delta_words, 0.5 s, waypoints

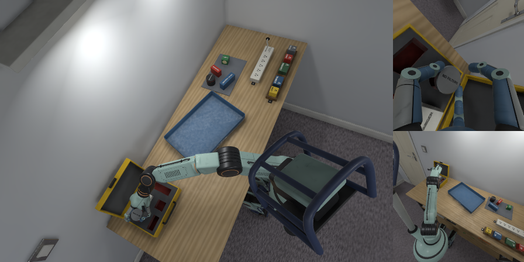R -459 1107 96, -49 64 -59, -87 -37 32, 57, tips 0 -39 147, 27 15 145, -35 21 147. Base. Camera 2085, -13 90 43, 99 14 0

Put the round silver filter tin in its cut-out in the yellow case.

R down 14 away 1 tipaway 0 close 15t500506499i500500500m507493499 B500500500
